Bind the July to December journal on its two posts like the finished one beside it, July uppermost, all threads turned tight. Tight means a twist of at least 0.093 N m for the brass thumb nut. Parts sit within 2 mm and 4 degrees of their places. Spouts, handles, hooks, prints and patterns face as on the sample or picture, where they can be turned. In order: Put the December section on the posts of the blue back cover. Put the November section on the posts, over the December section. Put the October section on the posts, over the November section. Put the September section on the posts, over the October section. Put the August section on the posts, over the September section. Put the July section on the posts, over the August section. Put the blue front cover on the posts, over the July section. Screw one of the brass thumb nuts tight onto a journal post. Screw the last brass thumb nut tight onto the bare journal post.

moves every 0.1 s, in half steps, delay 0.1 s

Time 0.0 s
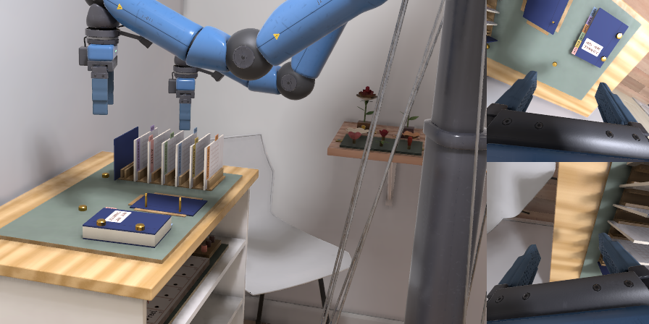C516 R466610722500600500506500400094e537571690 L432576607500600500506500400094e506543587

hold
R500494500 L500494500
R500480500e500482500 L500480500e500482500
R502466500e500464500 L500464500e500464500
R502462500e502456500 L502460500e502458500
R502470498e502468500 L502470500e502468500
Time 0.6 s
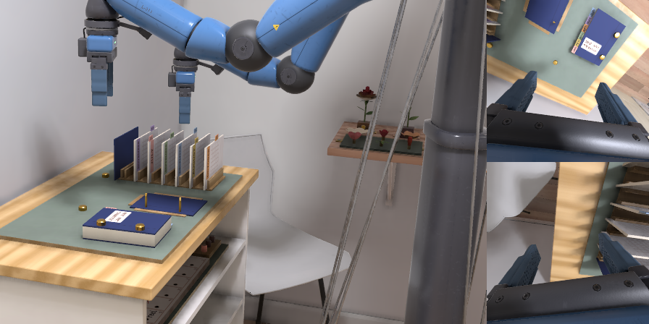C516 R466605722500600500506500400094e536567690 L432571607500600500506500400094e505539587

R502484498e500484500 L502486500e500484500
R500496500 L500496500
hold
hold
hold
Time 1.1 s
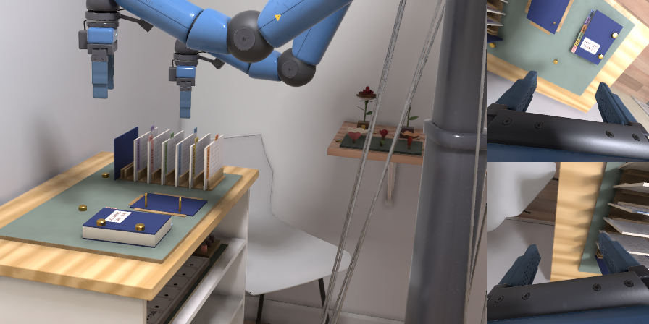C516 R466602722500600500506500400094e537562690 L432568607500600500506500400094e506534587

hold
B503498494
B510494484
B517489472
B522486463
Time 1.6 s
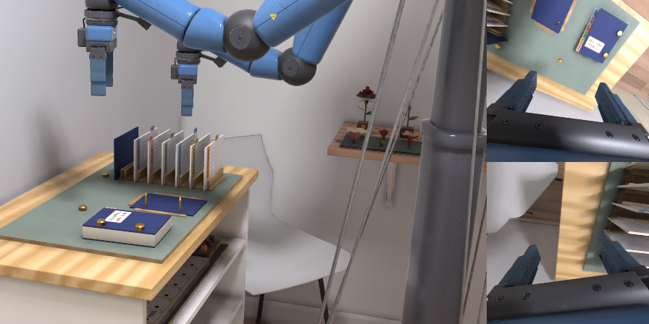C516 R467601727500600500503500400094e536562692 L430567613499600500503500400094e503534590

B525484457
B526483454
B525483456
B522485462
B516489471
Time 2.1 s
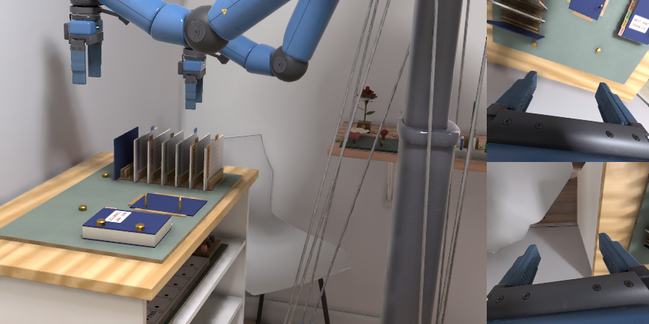C516 R471602756500600500487500401094e534562708 L415569650500600500487500401094e485534613

B509494482
hold
hold
hold
hold
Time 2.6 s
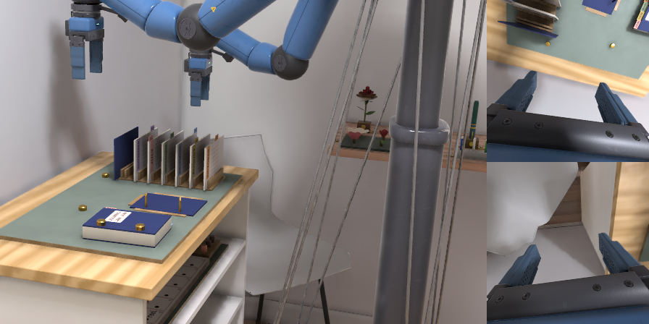C516 R474602762500600500482500402094e535562714 L414568659500600500482500402094e480534622

hold
hold
hold
hold
hold
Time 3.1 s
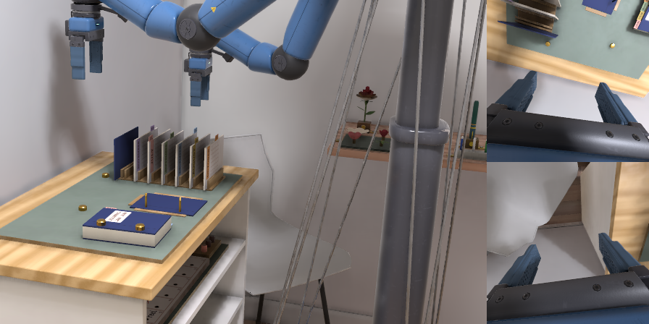C516 R474602763500600500482500402094e535562714 L413568659500600500482500402094e480534622

hold
R501496490498492502460 L501512492502508504500
R499496482496484506460 L499526488501516508500
R500498474495478508460 L506532478501522508500
R501496466495472510500 L512530469501528508500
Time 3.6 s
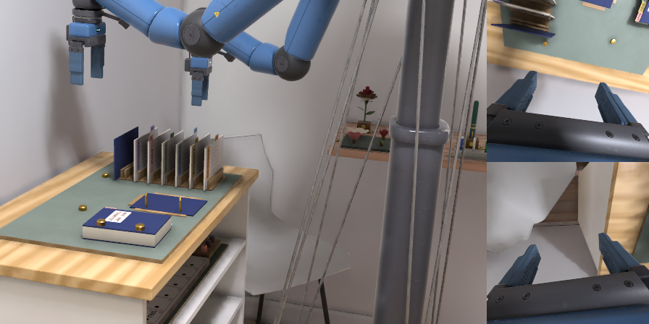C516 R474601760497600498490498400088e535563713 L414572657496600501474500403094e482537620

R501494458493468509460 L521530460501532508500
R502492452493466511460 L528528454500536506500
R502494446493466513466 L534528451500536506500
R502496444491466511500 L536528447500536506500
R503496440491466511500 L538528445500538506500
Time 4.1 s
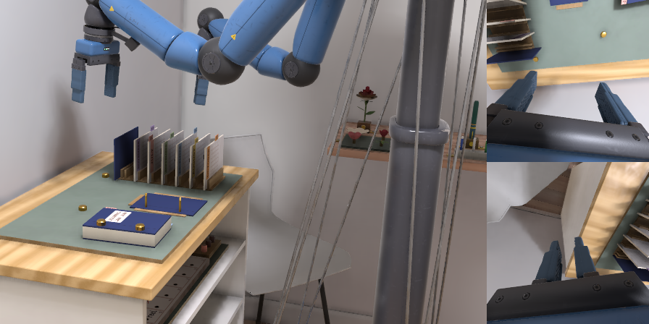C516 R474600747489599490522492403018e541565708 L421580645490599504445498417094e492550612

R501496438493466513500 L540526445498538506500
R503498436493464511500 L542524445498536504500
R503498434491464511500 L542522445498536504500
R503496432491466511500 L540524445498538504500
R503498432491466511500 L540524445500538504500
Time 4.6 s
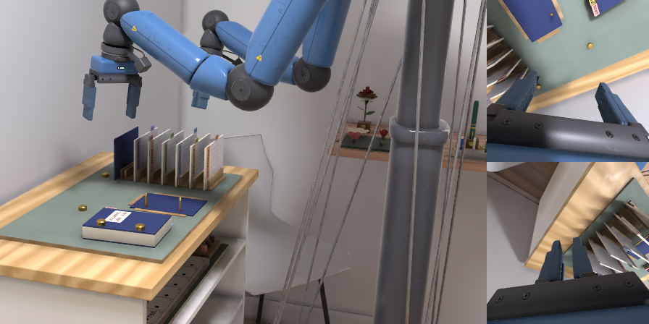C516 R475599729483596477554490416018e548568702 L432587630487599507419493442094e506560601

R505500432491464511500 L542526445500538504500
R505500436491464511500 L540526445498536504500
R505502438491466511500 L538528445498536504500
R505504442493466511500 L540530447500538504500
R504508448493464511500 L538530449500538506500
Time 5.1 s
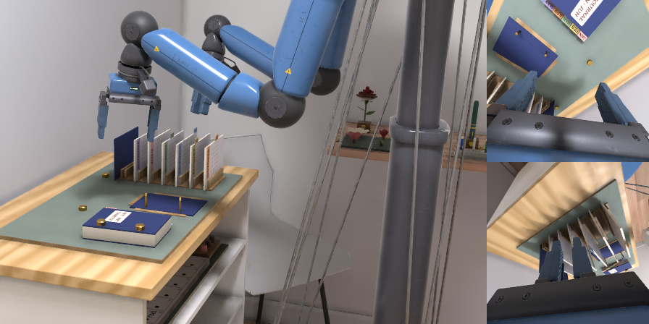C516 R476600711483592465580492440018e553569697 L443594615486598511404489474094e522567592

R502510454491464511500 L536530449500538506500
R501512458491468511500 L536532451500536506500
R501514464493472509500 L534532454500536506500
R498516474495476508500 L529528458500534504500
R495516482497482508500 L527526462500530504500
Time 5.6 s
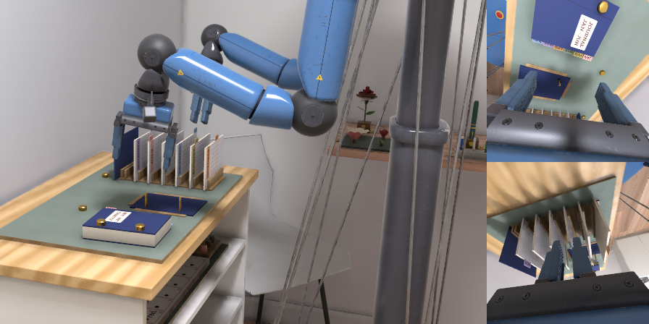C516 R476603699487588454595497468018e556569695 L453603601485598516402484509094e537569587

R497510490498490504500 L522522470500524504500
L516516477500518504500
L509508487500510502500
L502502496
hold
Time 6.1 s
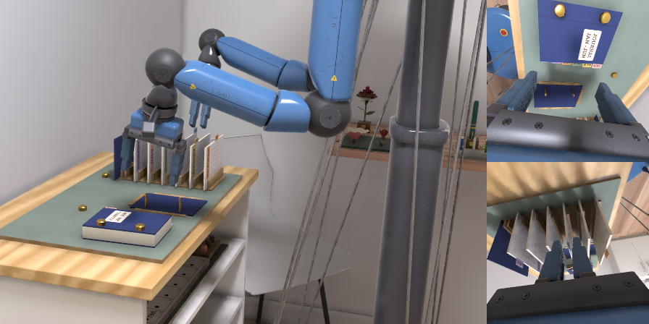C516 R476605698488587452597499474018e555569695 L458607595486597519405481526094e544569587

hold
R498510494
R497520488
R495530484
R495536482
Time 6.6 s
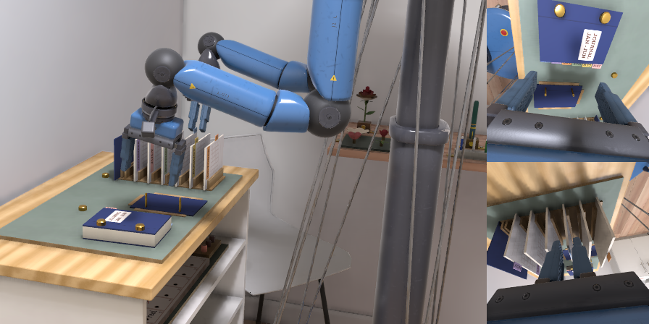C516 R475608696488587452597499474018e556569695 L457607595486597519405481526094e543569587

R495530484
R497520490500500502500
R498510496
R500502498
hold
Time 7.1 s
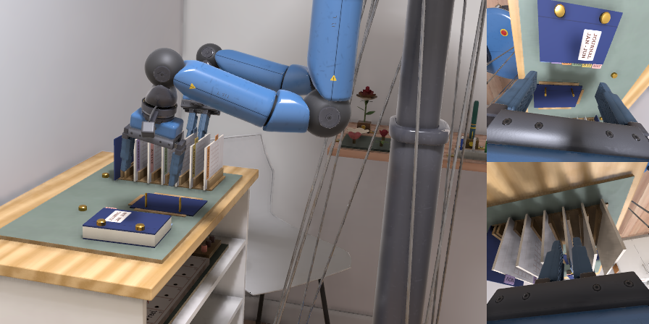C516 R474614693487587452597500474018e557569694 L457607595486597519405481525094e543569587

R500498500500500500482
R500500500
hold
hold
hold
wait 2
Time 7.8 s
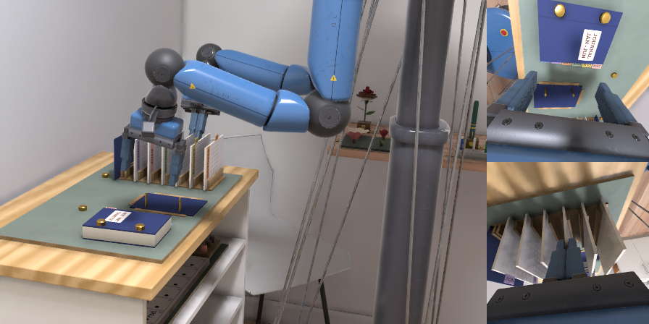C516 R474614693487587452597500474005e557569694 L457607595486597519405481525094e543569587

hold
R500486500
R500468498
R499448492496504498500
R497434486489508493500
R494426479483514491500
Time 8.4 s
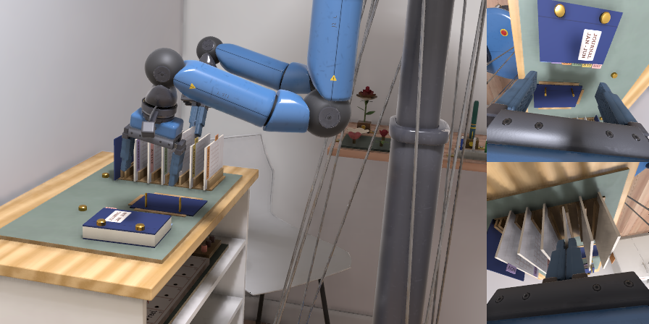C516 R474608692487586451596499473005e557569695 L457607595486597519405481525094e543569587

R492426475479520490500
R492428471475522490500
R493432467473522490500
R495440463473524490500
R499448458473524490500
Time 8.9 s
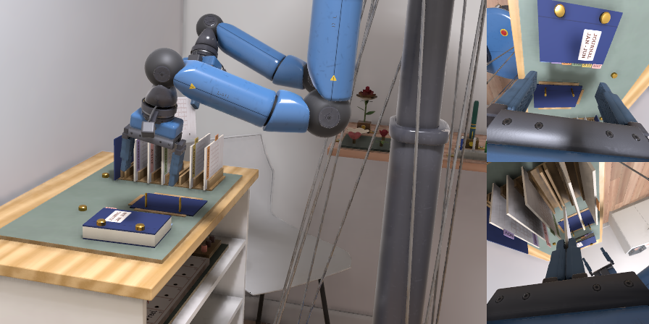C516 R472588685484576437589483458005e553569696 L457607595486597519405481525094e543569587

R504460454471524490500
R508472454471524490500
R514484451473524490500
R518492449473524490500
R520502449473524488500
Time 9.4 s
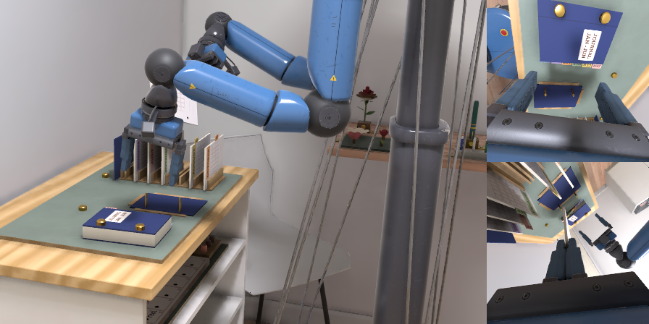C516 R474578672475560424575462445005e560569693 L457607595486597519405481525094e543569587

R522510448473522488500
R524518448473522488500
R526524448471522488500
R526530448471522488500
R524536450473522488500
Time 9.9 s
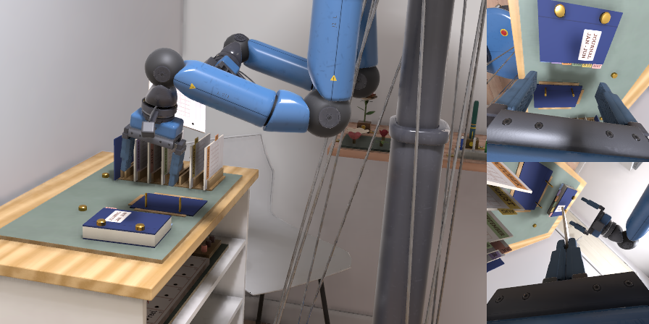C516 R480582658463542417556439444005e579567689 L457607595486597519405481525094e543569587

R524540452473522488500
R522544454473522488500
R518550455473522486500
R515554459471522486500
R509556465471520486500
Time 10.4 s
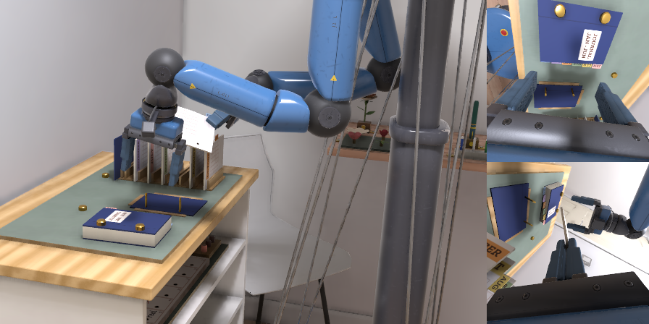C516 R486593644450526417536419453005e594563693 L457607595486597519405481525094e543569587

R505558468473520486500
R496556472473520486500
R492556475473518484500
R483552481473516484500
R479546484473516484500
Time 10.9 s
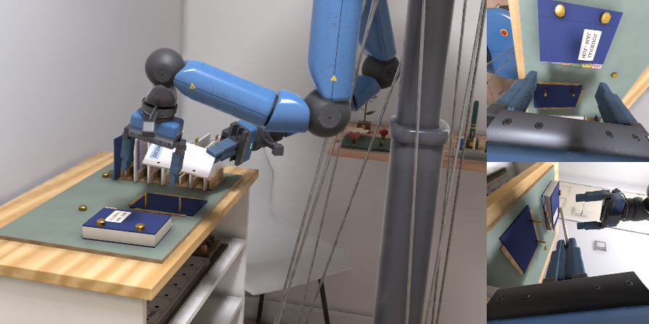C516 R486609636437512423515405472005e590564702 L457607595486597519405481525094e543569587

R477538490477514486500
R478528494483510491500
R486518497488506495500
R496510500494504498500
R500504500
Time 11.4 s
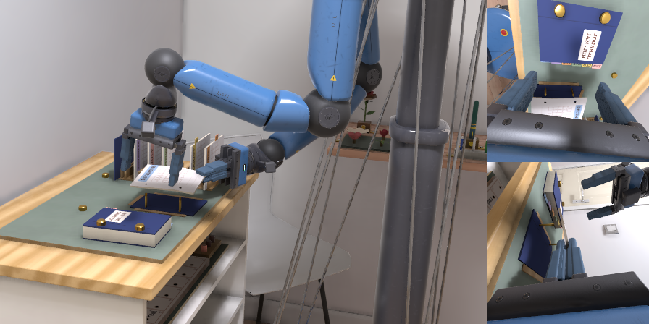C516 R481619633430505429503401490005e580567701 L457607595486597519405481525094e543569587

hold
hold
R500504500498500498500
R502510498496500496500
R502514498
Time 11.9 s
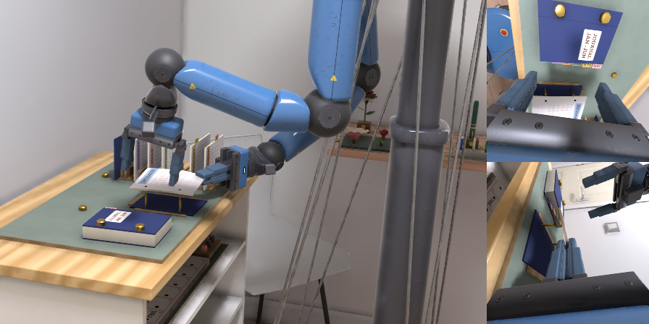C516 R481620633429505429501400491005e579567701 L457607595486597519405481525094e543569587

R502514498
R500512500
R500510500
R500508500
R500504500
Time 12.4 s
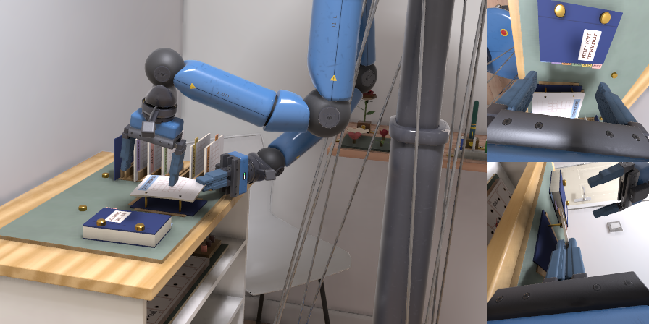C516 R481624633429505429501400492005e577567700 L457607595486597519405481525094e543569587

hold
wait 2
R500500500500500500540
R500500500500500500540
R500500500500500500540
R500500500500500500540
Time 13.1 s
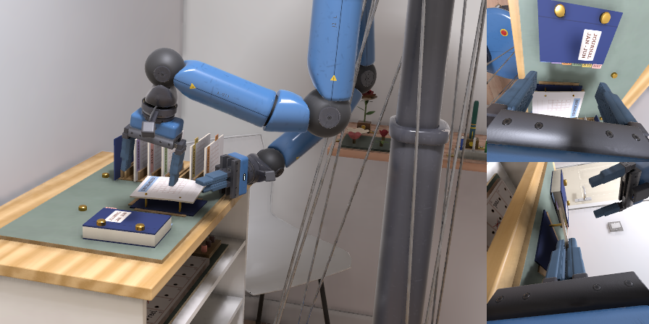C516 R481624633429505429500400492012e576568700 L457607595486597519405481525094e543569587

R500498500500500500527
hold
hold
hold
hold
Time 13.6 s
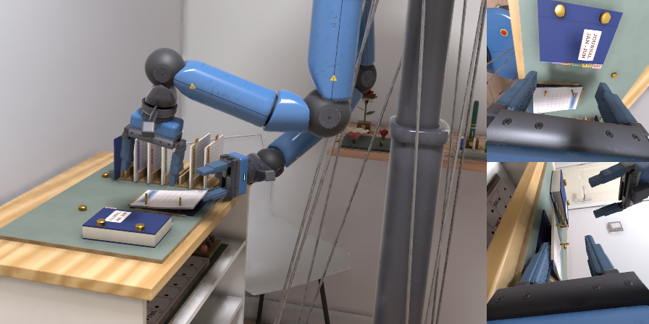C516 R481624633429505429500400492053e577568700 L457607595486597519405481525094e543569587

hold
R506500504
R511500511
R519500518
R522498522
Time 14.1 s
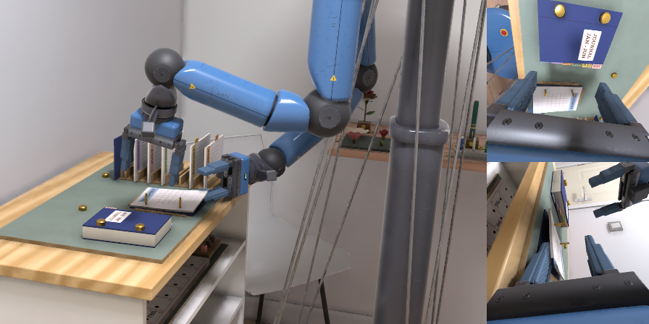C516 R482624634429506429500400492053e578567700 L457607595486597519405481525094e543569587

R526498524
R528496526502498502464
R526486526506494504500
R522474526511490507500
R522466524517484511500
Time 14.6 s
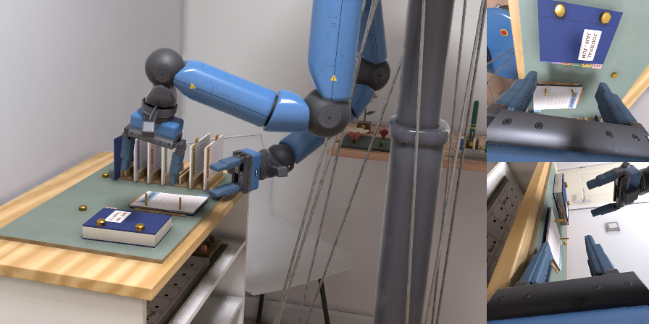C516 R489623641431506428502401490051e586565700 L457607595486597519405481525094e543569587

R522462524521480514500
R520458524525480514500
R518456525527478514500
R518456529527476514500
R513456533527476514500
